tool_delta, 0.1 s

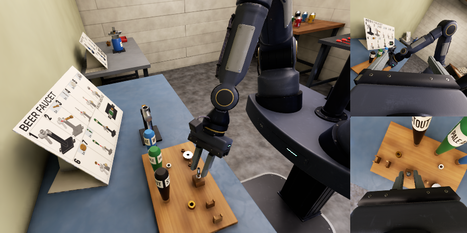R 40 447 340, -32 88 -34, -73 0 68, 26. L 245 128 177, -60 7 80, 70 -44 56, 110. Base. Camera 1320, -4 59 80, 100 7 0

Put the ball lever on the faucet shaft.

R500500500500500500474 L500500500500500500500 B500500500
